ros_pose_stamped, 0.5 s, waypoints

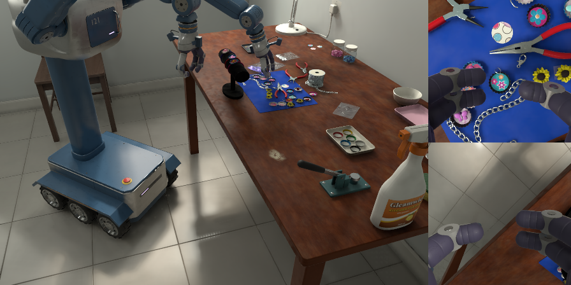R 618 -79 899, 0 0 -100, 1 100 0, 30, tips 0 -24 130, 12 23 131, -12 23 131. L 784 243 801, 33 13 -93, 25 -97 -5, 31, tips 0 27 129, 12 -21 131, -12 -21 131. Camera 1230 -1018 1411, -40 71 -58, 88 48 -2
right_pose: {position: {x: 0.6182, y: -0.0788, z: 0.8987}, orientation: {x: -0.005, y: -1.000, z: 0.002, w: 0.000}}
right_gripper: {position: 0.0304}
right_thumb: {thumb_x: 0.0000, thumb_y: -0.0243, thumb_z: 0.1296}
right_index: {index_x: 0.0115, index_y: 0.0232, index_z: 0.1310}
right_middle: {middle_x: -0.0115, middle_y: 0.0232, middle_z: 0.1310}
left_pose: {position: {x: 0.7835, y: 0.2432, z: 0.8008}, orientation: {x: -0.976, y: -0.120, z: -0.175, w: 0.046}}
left_gripper: {position: 0.0309}
left_thumb: {thumb_x: 0.0000, thumb_y: 0.0271, thumb_z: 0.1293}
left_index: {index_x: 0.0115, index_y: -0.0208, index_z: 0.1307}
left_middle: {middle_x: -0.0115, middle_y: -0.0209, middle_z: 0.1307}

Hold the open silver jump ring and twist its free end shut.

right_pose: {position: {x: 0.6183, y: -0.0788, z: 0.8987}, orientation: {x: -0.005, y: -1.000, z: 0.002, w: 0.000}}
right_gripper: {position: 0.0301}
right_thumb: {thumb_x: 0.0000, thumb_y: -0.0243, thumb_z: 0.1292}
right_index: {index_x: 0.0115, index_y: 0.0237, index_z: 0.1306}
right_middle: {middle_x: -0.0115, middle_y: 0.0237, middle_z: 0.1306}
left_pose: {position: {x: 0.7832, y: 0.2431, z: 0.8006}, orientation: {x: -0.976, y: -0.120, z: -0.175, w: 0.046}}
left_gripper: {position: 0.0195}
left_thumb: {thumb_x: 0.0000, thumb_y: 0.0181, thumb_z: 0.1271}
left_index: {index_x: 0.0115, index_y: -0.0154, index_z: 0.1284}
left_middle: {middle_x: -0.0115, middle_y: -0.0155, middle_z: 0.1284}
